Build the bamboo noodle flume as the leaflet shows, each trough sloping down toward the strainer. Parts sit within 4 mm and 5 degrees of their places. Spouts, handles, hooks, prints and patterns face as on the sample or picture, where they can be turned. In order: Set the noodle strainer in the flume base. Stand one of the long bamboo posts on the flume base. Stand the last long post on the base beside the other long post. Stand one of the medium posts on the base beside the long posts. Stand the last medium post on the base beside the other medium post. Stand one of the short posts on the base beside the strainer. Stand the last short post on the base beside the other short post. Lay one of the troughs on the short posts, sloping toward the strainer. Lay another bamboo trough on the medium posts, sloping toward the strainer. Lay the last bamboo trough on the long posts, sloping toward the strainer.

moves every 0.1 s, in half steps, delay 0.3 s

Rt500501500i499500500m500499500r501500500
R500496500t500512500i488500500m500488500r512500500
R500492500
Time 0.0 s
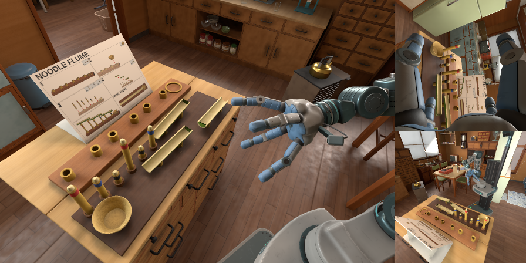C549 R538592326406529480469460586160t500407658i593500658m500593658r407500658e633544297

R500492500t500511499i489500499m500489499r511500499
Rt500511499i490500499m500490499r510500499
Rt500512500i489500500m500489500r511500500
Rt500512500i488500500m500488500r512500500
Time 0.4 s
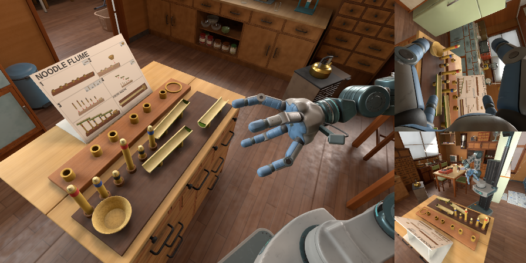C549 R538591326406529480469460586145t500418658i583500658m500583658r417500658e634544296

Rt500513500i488500500m500488500r512500500
Rt500512500i488500500m500488500r512500500
Rt500512500i488500500m500488500r512500500
R500492500t500512500i488500500m500488500r512500500e500492500
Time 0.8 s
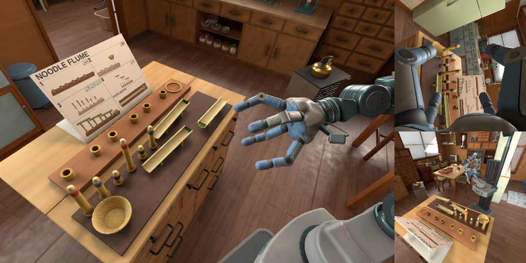C549 R538591326406529480469460586118t500433657i570500658m500570658r430500658e634544296

R500476500t500512500i488500500m500488500r512500500e500476500
R500460500t500512500i488500500m500488500r512500500e501462498
R500450500t500512500i488500500m500488500r512500500e502458496
R500450500t500512500i488500500m500488500r512500500e502458496
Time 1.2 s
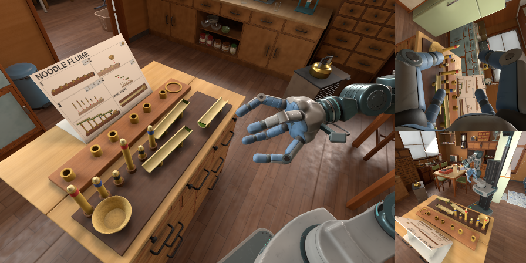C549 R538590326406529480470460586088t500449657i555500658m500555658r445500658e634544296

R500456500t500512500i487500500m500487500r513500500e501458498
R500460500t500510500i487500500m500487500r513500500e499458502
R500470500t500505500i488500500m500488500r512500500e497458505
R500486500t500503500i494500500m500494500r506500500e497472505
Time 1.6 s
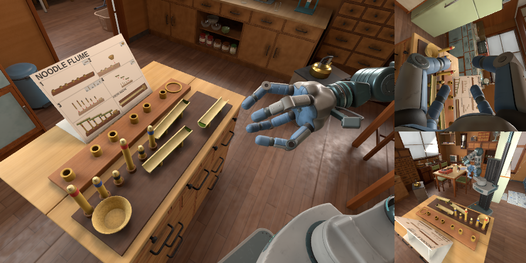C549 R538579326406529480470460586058t500464658i541500658m500541658r459500658e634535296

Rt500502499i497500499m500497499r503500499
Rt500508497i490500496m500490496r510500496
Rt500501500i499500500m500499500r501500500
Rt500498501
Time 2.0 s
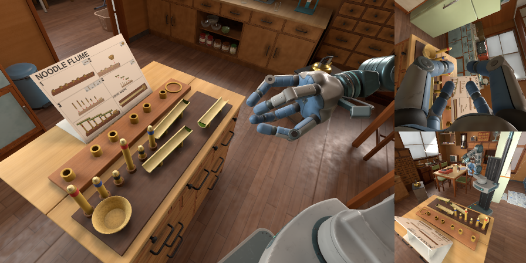C549 R538574326406529480469460586038t500472657i529500658m500529658r471500658e634527296

hold
B506500508
B516500522
R496502503 B528501539
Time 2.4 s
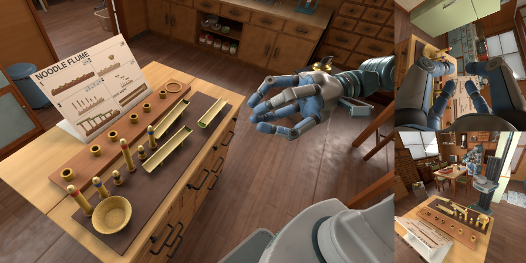C549 R538574326406529480470460586034t500473657i527500657m500527657r473500657e634527296

R495502502 B537502553
B544503562
B548503565
B549503564
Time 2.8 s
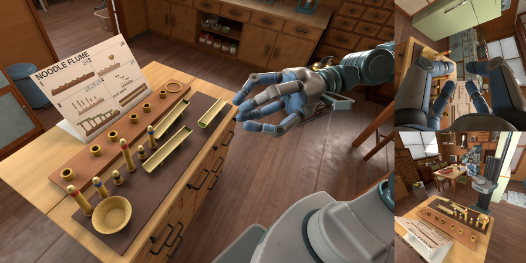C549 R525574327409529470460460583036t500472657i527500657m500527657r472500657e623527308

B546503561
B540502554
B531501541
B521501526
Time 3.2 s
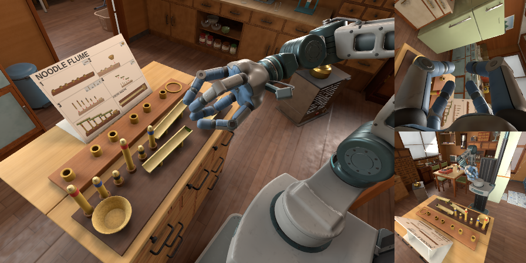C549 R502574326416529455446460574036t500472657i528500657m500528657r472500657e606527323

B509500512
R503498500
hold
hold
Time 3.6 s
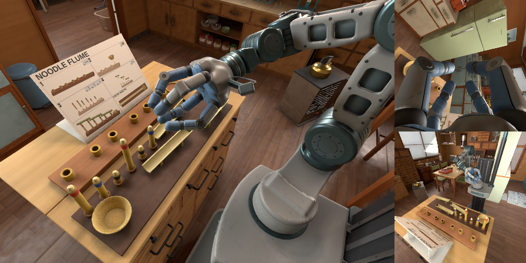C549 R488574324422529445438460568036t500472657i528500657m500528657r472500657e589527334

hold
hold
hold
hold
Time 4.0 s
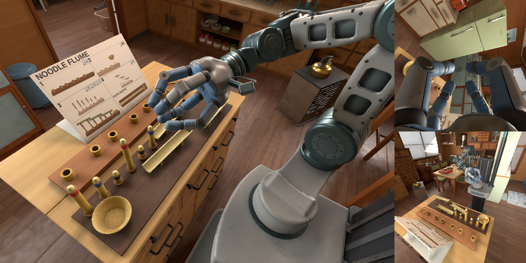C549 R489574324421529445438460568036t500472657i528500657m500528657r472500657e589527334

R496512498498504494500
R491524495493510488500
R486540493490516482500
R484552493488518479500
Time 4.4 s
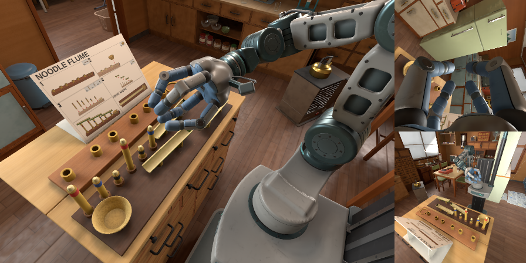C549 R489574324421529446438460568036t500472657i528500657m500528657r472500657e589527334

R481558492487520477500
R480560491487522475500
R481560490487522475500
R480560491487520475500e484502500
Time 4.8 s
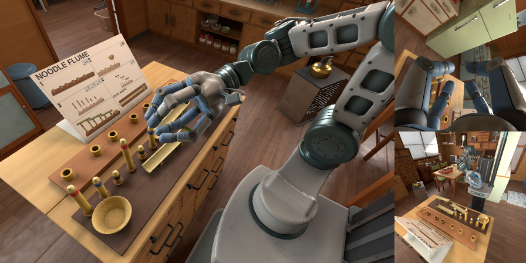C549 R486584322420536452442475578036t500472657i528500657m500528657r472500657e589527333

R479560494487520475500e478502502
R481560492487522475500
R481560492487522475500
R480560491487522475500
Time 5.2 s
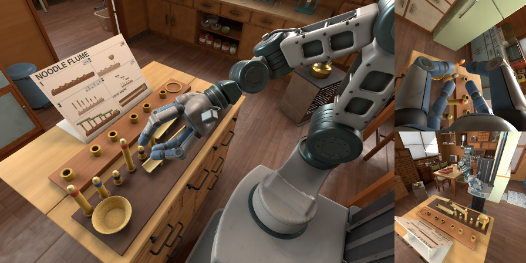C549 R481598321421547460452494588036t500472657i528500657m500528657r472500657e587527334

R480558491487522475500
R480560491487520475500
R478560492487520475500
R480560491487522475500
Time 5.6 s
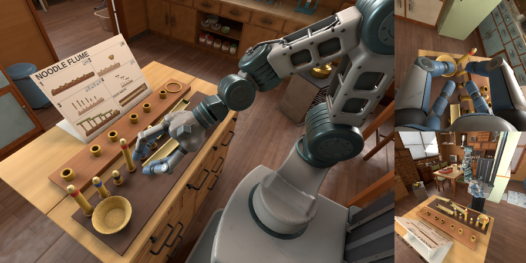C549 R477611319425558467467511594036t500472657i528500657m500528657r472500657e580528336

R480560491485522476500
R480560491485522476500
R478560492487520475500e433512506
R478558492488520476500e428512507
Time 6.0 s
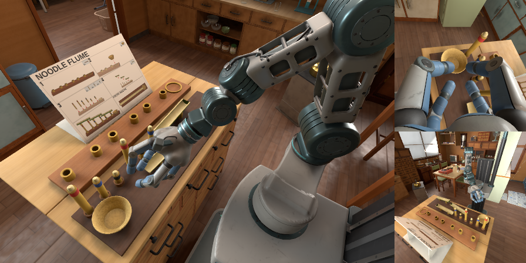C549 R472624317432568472486525596036t500472657i528500657m500528657r472500657e569530337

R479560494488520476500
R482556494488520479500
R486546493490516482500
R491536495493510488500
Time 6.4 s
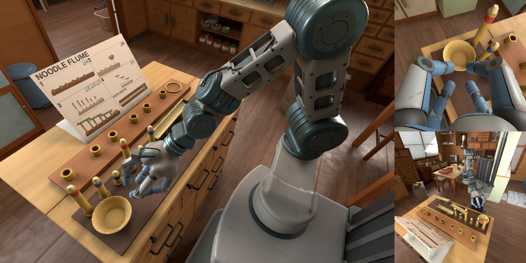C549 R468638316442577474506536593036t500472657i528500657m500528657r472500657e554533339

R494520499
R498506501499502498500
hold
hold
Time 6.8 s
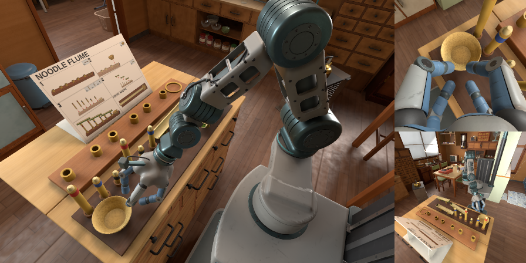C549 R465648315449582474520541589036t500472657i528500657m500528657r472500657e543537338

R495522497t500505500i495500500m500495500r505500500
R488544495t500503499i495500498m500495498r505500498
R479556494t500504500i496500500m500496500r504500500
R478558492t500503499i495500498m500495498r505500498
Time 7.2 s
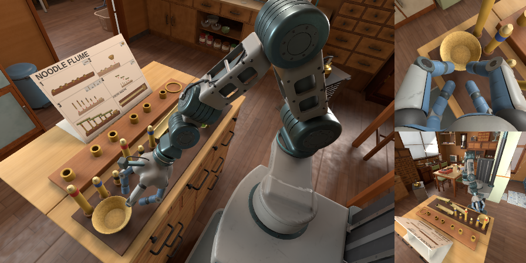C549 R465648315449582474521541589036t500472657i527500658m500527658r473500657e542537338

R480552491t500503501i497500501m500497501r503500501
R481542492t500504501i497500501m500497501r503500501
R491524495i497500501m500497501r503500501
Rt500505500i496500500m500496500r504500500
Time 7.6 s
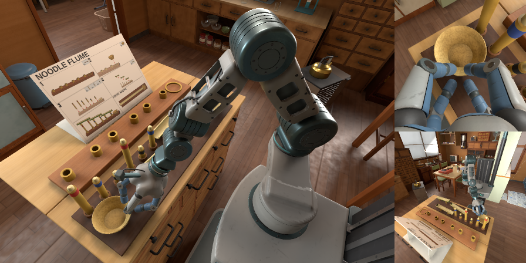C549 R461660313449582474521541589025t500478657i522500656m500522656r478500656e531544337

Rt500506500i495500500m500495500r505500500
Rt500506500i495500500m500495500r505500500
Rt500506500i495500500m500495500r505500500
R500500500t500506500i495500500m500497500r500500499
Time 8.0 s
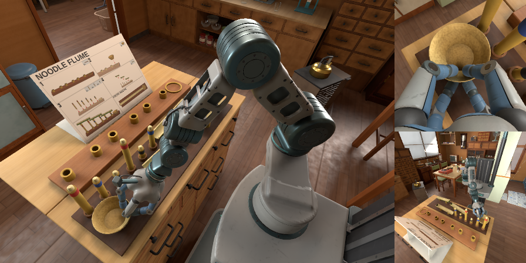C549 R459665312449582474521541589016t500483658i518500657m500518657r482500657e526548336

Rt500507499i494500499m500500499r500500499
Rt500507499i494500499m500500499
Rt500502499i493500499
R500496500i493500499r501500500
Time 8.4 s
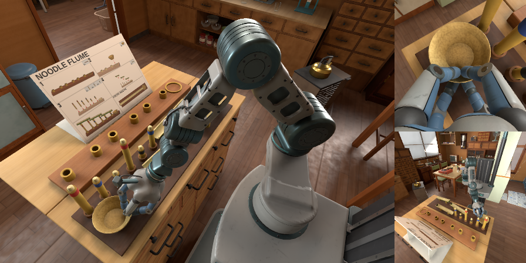C549 R459665312449582474521541589007t500489659i514500658m500515658r484500658e526548336

R501476502500502500500t500508496i491500495m500492497r507500497
R509454508500504500500t500513494i485500491m500485493r514500493
R533444527502510499500t500516491i480500486m500481489r519500489e565460506
R555444551502518496500i480500487r517500490e586456510
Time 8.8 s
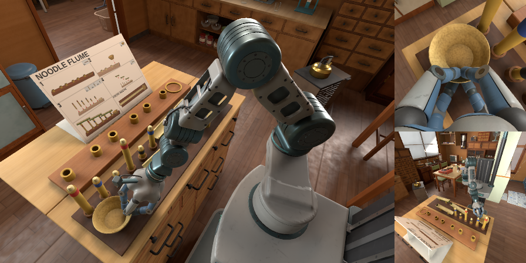C549 R459662312448582475521541589007t500490659i511500659m500516658r484500658e527547337

R568446563501524494500m500484491e594456511
R570448566499526496500
R571448564499526496500
R571448564501526494500
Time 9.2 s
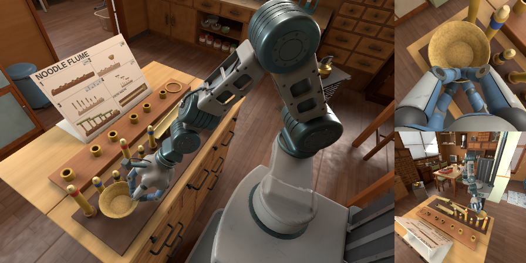C549 R467652320448583480530540587001t500492658i511500658m500512656r486500656e539540338

R570448566501526494500
R569448568502524496500
R569450571502526496500
R567452572501526494500
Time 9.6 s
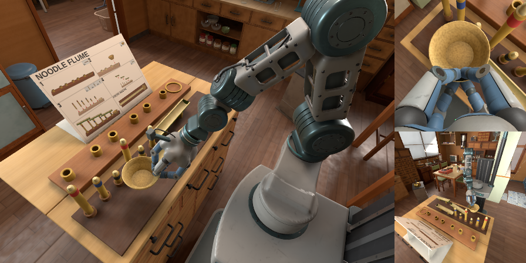C549 R483640334447584490547539579001t500492658i511500658m500512656r486500656e561531339

R561458580501528494500
R554464588502528496500
R545474595500528497500
R534484601502530499500
